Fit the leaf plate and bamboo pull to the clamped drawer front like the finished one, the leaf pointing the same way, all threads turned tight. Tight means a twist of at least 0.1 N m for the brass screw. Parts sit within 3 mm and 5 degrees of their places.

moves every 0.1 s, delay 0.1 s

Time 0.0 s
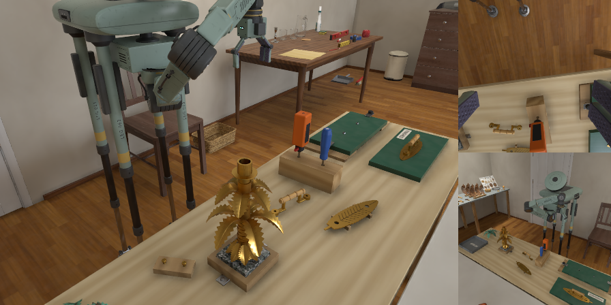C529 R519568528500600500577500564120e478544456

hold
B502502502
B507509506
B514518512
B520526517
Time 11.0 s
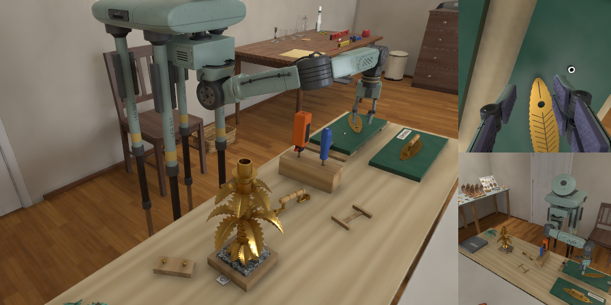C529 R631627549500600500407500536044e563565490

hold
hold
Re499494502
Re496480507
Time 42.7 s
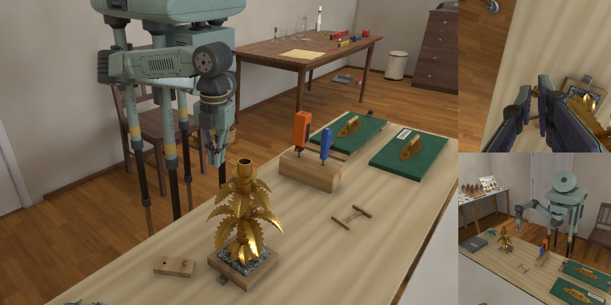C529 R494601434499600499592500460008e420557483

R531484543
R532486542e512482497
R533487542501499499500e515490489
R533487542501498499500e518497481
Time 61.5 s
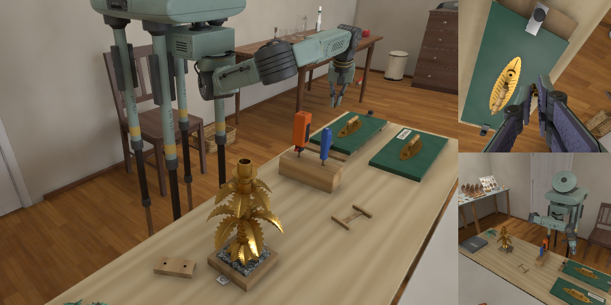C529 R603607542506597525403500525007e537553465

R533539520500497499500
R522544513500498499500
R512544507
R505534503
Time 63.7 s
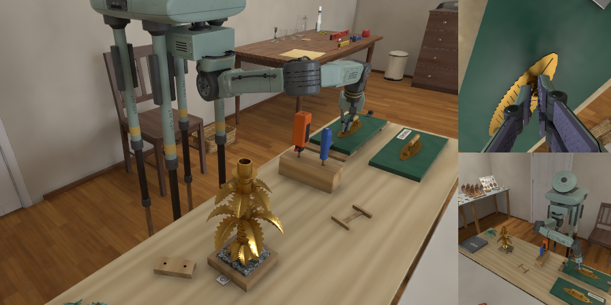C529 R616635550505597525402500521007e550564470

hold
R501500500
hold
hold
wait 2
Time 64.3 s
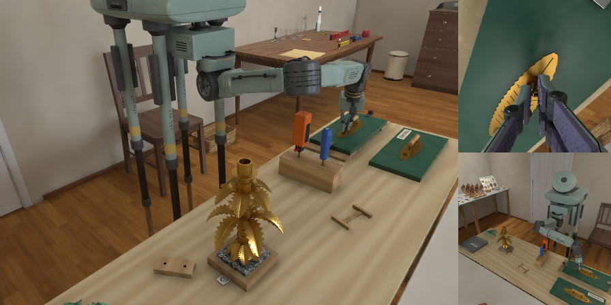C529 R616635550505597525402500521007e550564471

R501501499
R501503499
R501504499
R501506499
R501501500500500500500
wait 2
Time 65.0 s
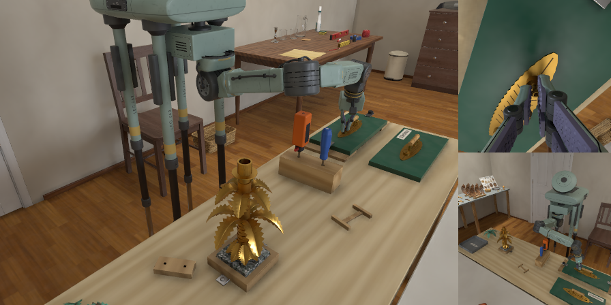C529 R616635550505597526402500521007e550564470

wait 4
R501500499
R500500499
hold
hold
hold
R499501500
hold
R500503499
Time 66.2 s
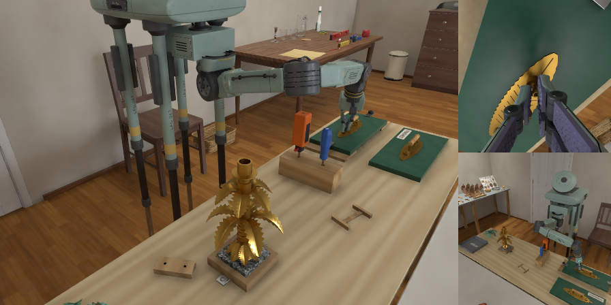C529 R615635550506597526402500521007e549564470

R501503499
R501503499
R501503499
R501503499
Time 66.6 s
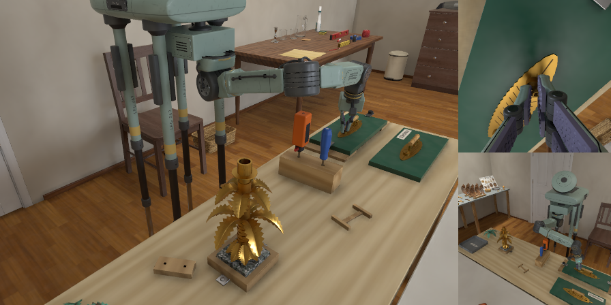C529 R616636550506596526402500521008e550564470

hold
hold
R500501500500500500508
hold
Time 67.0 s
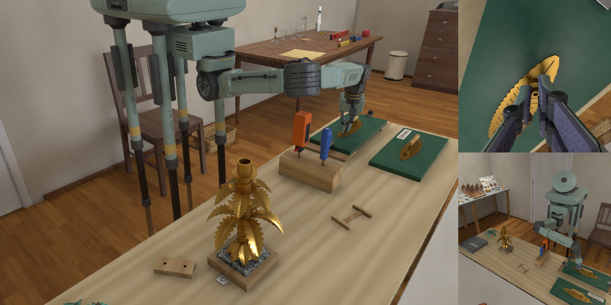C529 R616636550506596526402500521008e550564470

hold
R500501500
hold
hold
R500492500
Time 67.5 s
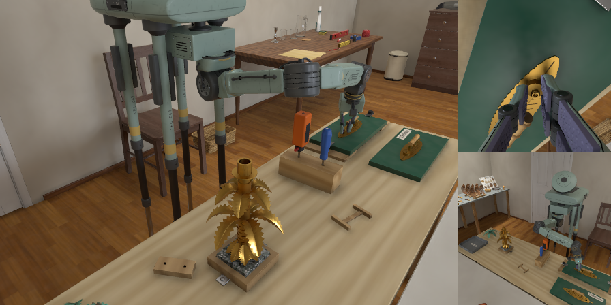C529 R616637550505596526402500521016e550565470

R500481500
R499467499
R498458498499499500504
R493457492499495500500
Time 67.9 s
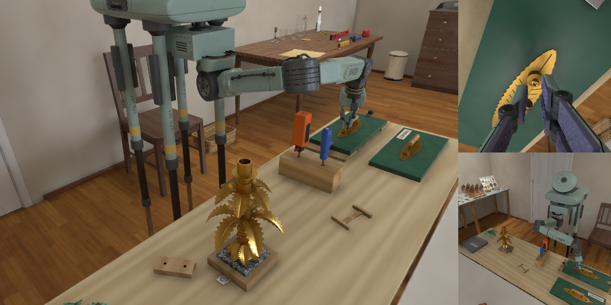C529 R615626549506596526402500521016e547558470

R486462485498491500510
R478469475497487500500
R471476470496484501509e477497483
R468478467496483501500e478511479
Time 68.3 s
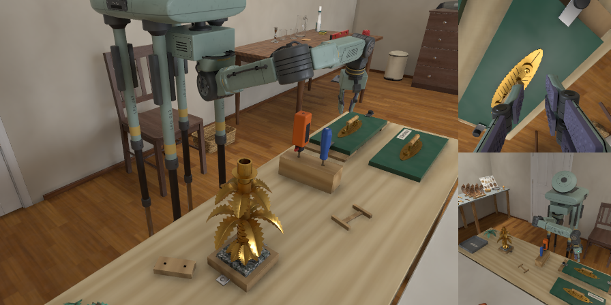C529 R608611541502597523400501506027e539553465

R468477464496482500509e476511479
R468477464496481500500e472503482
R467477465495481500510e471497485
R468478465495481500500
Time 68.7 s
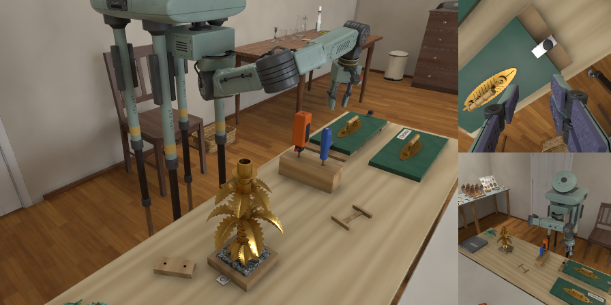C529 R594600526498599517402501479040e526555457

R468478465496481500510
R467478464496481499500
R467478463496481499510
R467479464496481499500e462498491
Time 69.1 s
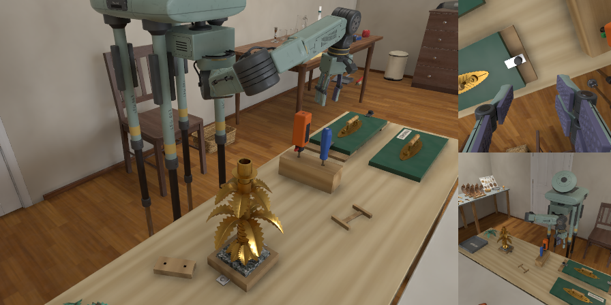C529 R579590511496599509412501452053e511555451

R468481464496481498511e456492494
R467484464496481498500e450488497
R467488464496481498507e449492499
R473497470497484498500e457499500
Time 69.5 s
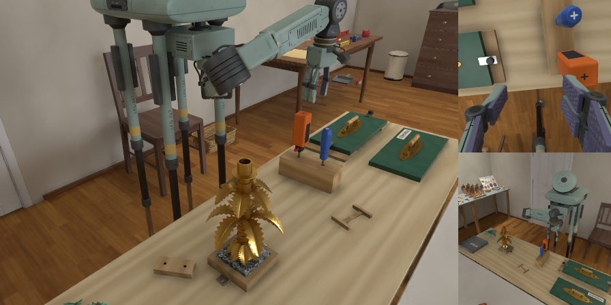C529 R565582495498600503429501429067e490552450

R480506477498488498500e462500501
R489512487499493499500e477501501
R495514494
R499509499
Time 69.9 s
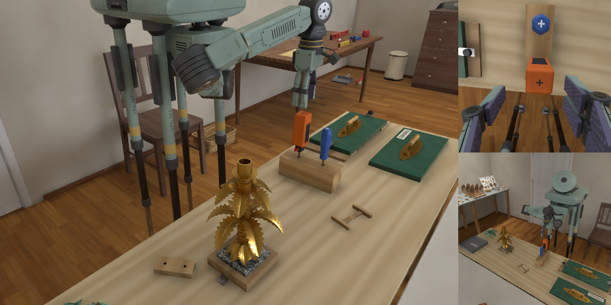C529 R557585487501600501441501419069e479553450

R500503500
hold
hold
R500502498500502500490
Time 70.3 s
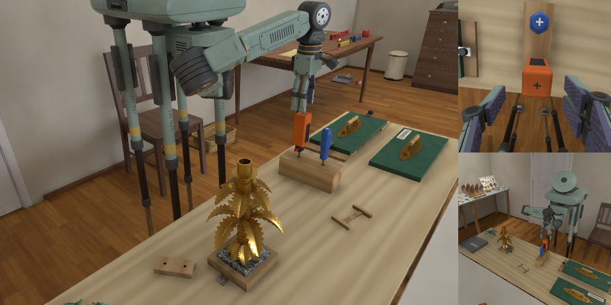C529 R557587487501600500441501419069e479553450

R500505497500504500487
R499511498500504500500
R499517499500503500500
R500520500
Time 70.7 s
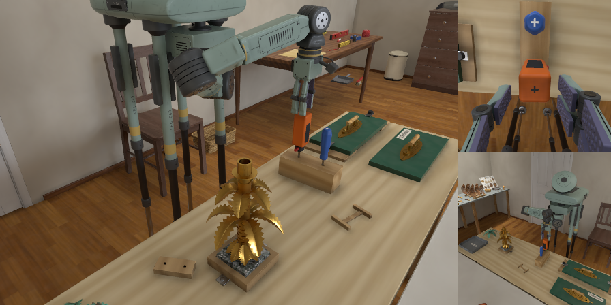C529 R557593486501600501437501423056e478555449

R501520500
R500521500
R500521500
R500517500
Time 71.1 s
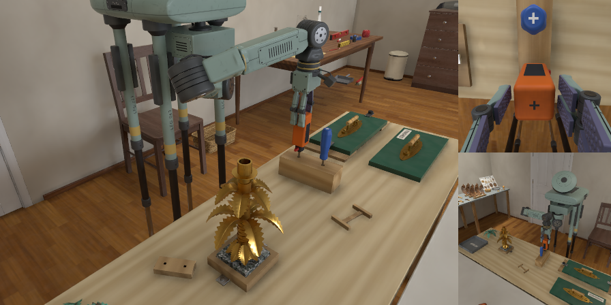C529 R557602486500600501437501422056e477559448

R500513500
R500508500
hold
hold
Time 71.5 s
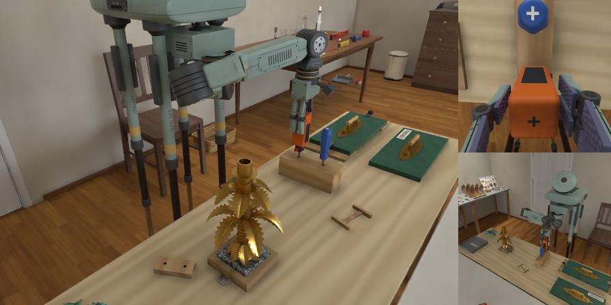C529 R557604486501600500437501422056e477560448

hold
R500500500500500500460
R500500500500500500460
R500500500500500500460
R500500500500500500460
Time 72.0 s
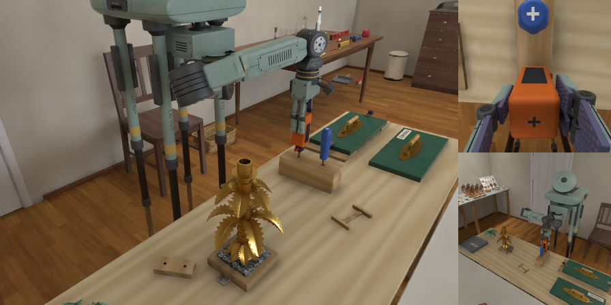C529 R557604486501600501437501422042e477560448

R500500500500500500460
R500500500500500500490
R500500500500500500490
R500500500500500500490
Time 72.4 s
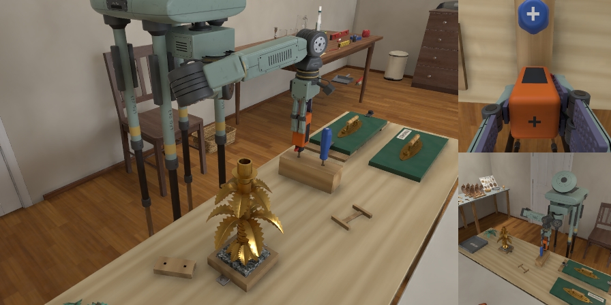C529 R557604486501600501437501422042e477560448

hold
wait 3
R500491500
R500480500
R500466500
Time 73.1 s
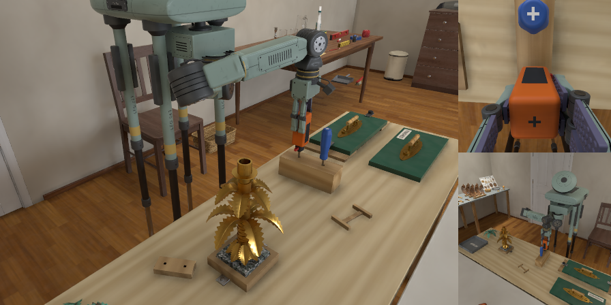C529 R557602486501600501437501422042e477559448

R500455501e506481506
R501450501
R503453503
R508465509
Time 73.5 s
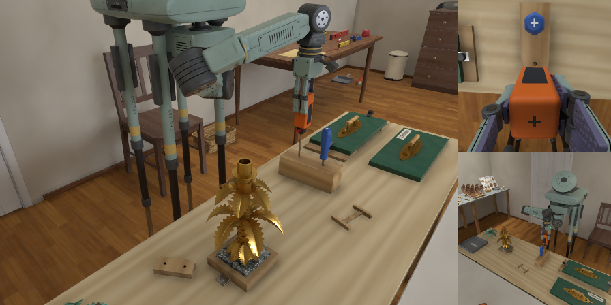C529 R558583486501600501437501422042e480549451

R515481517
R524492526499499500500
R530498534
R534499539500499500500e545486511
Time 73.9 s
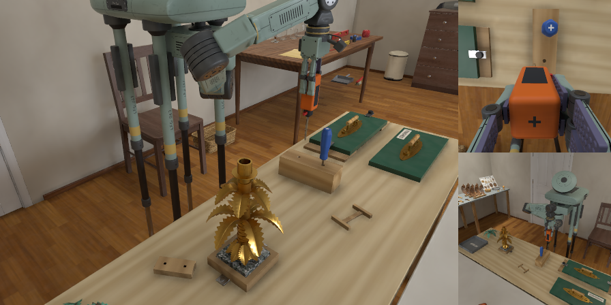C529 R566575495500600500438500422042e492541455

R535499539e553499508
R536500540e557502510
R536500541e558506513
R536499541500499499500e554503519
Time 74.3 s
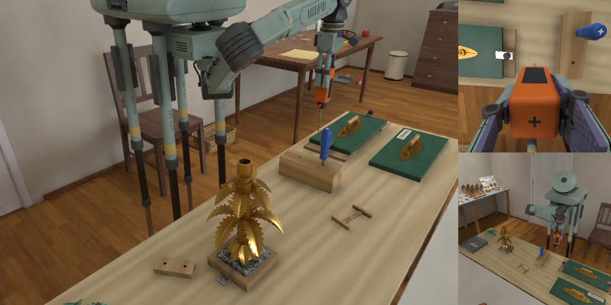C529 R581576512500600500438500422042e516541460

R535500540e546497525
R536499540e547501527
R536499540500499500500e549507529
R536500539e544505532
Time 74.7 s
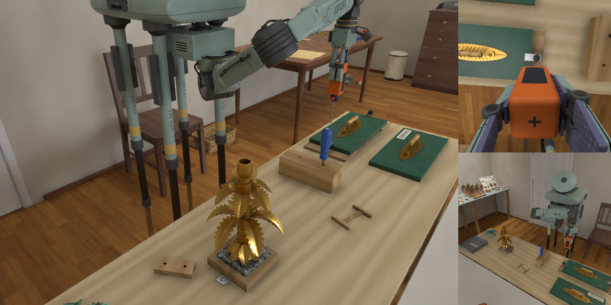C529 R599575532499600500439499421042e538542472

R536500540
R535499540
R536499540500499499500
R536500539
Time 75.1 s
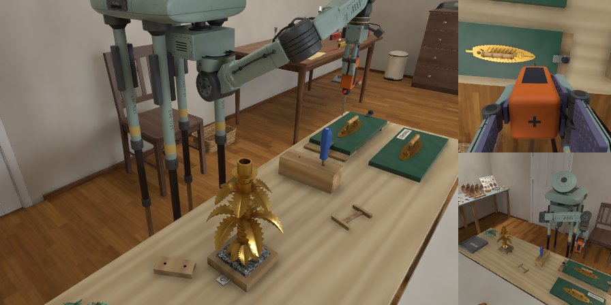C529 R614575550499600500440499420042e554541489

R536500539
R535500539500499499500
R535501538
R529506532
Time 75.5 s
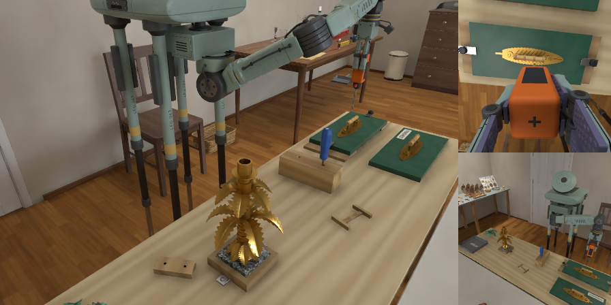C529 R628576565498600499441499419042e565543511

R523513524
R515525515
R509535507
R504530502
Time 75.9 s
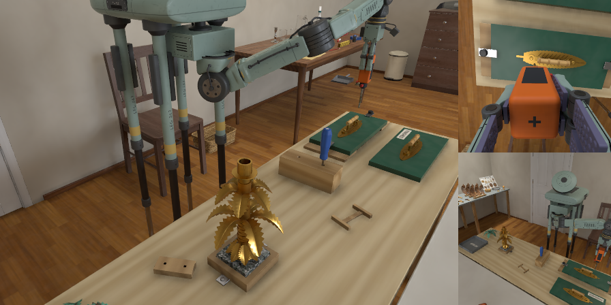C529 R637584574499600499441499419042e570549519

R501517499
R499508500
R500504500
R500502500
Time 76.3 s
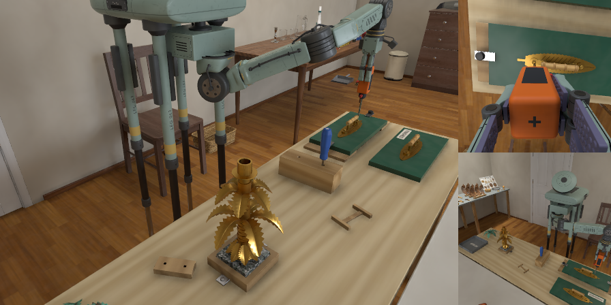C529 R637591575500600499441499419042e571551518

hold
hold
hold
R501500500
R501502500
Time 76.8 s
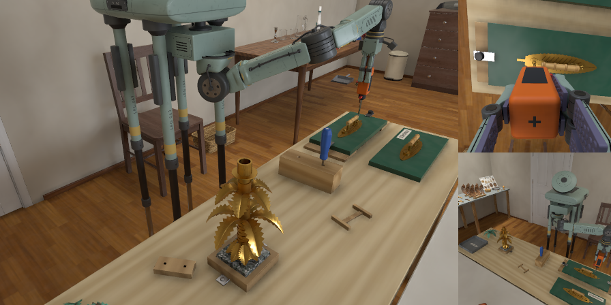C529 R637592575499600499441499419042e571551517

R501503500
R500502500
R500501500
hold
